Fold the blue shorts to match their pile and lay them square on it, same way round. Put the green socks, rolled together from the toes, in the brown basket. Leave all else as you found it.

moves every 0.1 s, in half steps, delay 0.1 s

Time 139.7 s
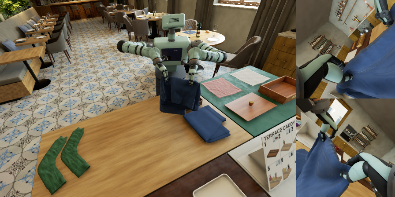C538 R518628461521594472523467408002t512536603i519549606m504551605e441592535 L557628444502594465525533591003t515469605i518454606m508453605e625617515

R553496509504506492500e538494478 L544496488502510493500
R555496508504506492500e540492479 L545494490501510492500
R556496507504506492500 L548494490501510492500
R557496509504506492500 L547496492501510492500
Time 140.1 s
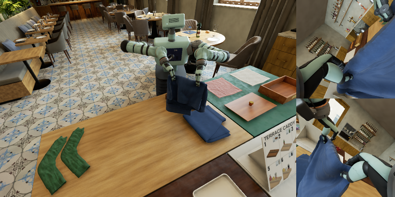C538 R532628462526593474515470406002t512536603i519549606m504551605e451590529 L568628441505594467535530589003t515469605i518454606m508453605e633617518

R557496509503506490500 L545498490501510492500
R557496509504506489500 L547496489501510492500
R557496509504506489500 L547496492501510492500
R560496509503506490500i497471485 L548496490501510492500
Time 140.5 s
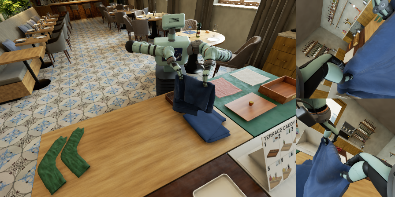C538 R545628463532592476509472404002t512536603i519549606m504551605e461590525 L579628438508594467544526586003t515469605i518454606m508453605e637617521

R560496509504506489500 L548494490501510492500
R561496506506504488500 L549496492503510490500
R561496506505500486500t506533480i497471484e550508486 L548496490503510490500
R562498505505500484500e547510489 L548496490502508493500
